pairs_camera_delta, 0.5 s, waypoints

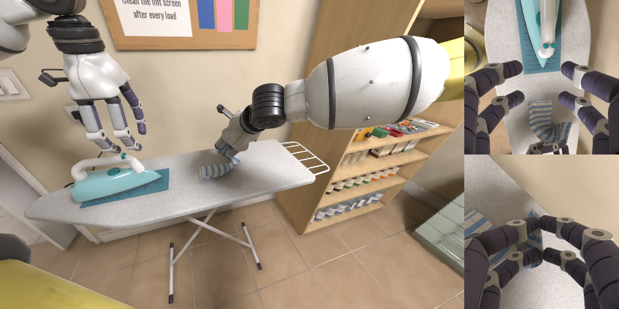R -16 -61 699, -31 16 94, 53 -79 32, 0, tips 28 -16 234, 29 7 234, -29 13 226, -29 -12 226. L -335 -56 502, -4 73 68, -23 -67 71, 63, tips 29 44 234, 29 -44 235, -29 -44 235, -29 44 234. Camera 1355, 0 -82 -58

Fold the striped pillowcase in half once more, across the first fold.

R: position x=-15 y=+16 z=+14 rotation rx=+2.9 ry=-4.3 rz=-20.5 thumb thumb_x=+1 thumb_y=+22 thumb_z=-10 index index_x=+0 index_y=-32 index_z=-18 middle middle_x=+0 middle_y=-12 middle_z=-5 ring ring_x=+0 ring_y=+11 ring_z=-5 | L: position x=+0 y=+0 z=+0 rotation rx=+0.0 ry=+0.0 rz=-0.1 grip=+1 thumb thumb_x=+0 thumb_y=+1 thumb_z=+0 index index_x=+0 index_y=+0 index_z=+0 middle middle_x=+0 middle_y=+0 middle_z=+0 ring ring_x=+0 ring_y=+0 ring_z=+0
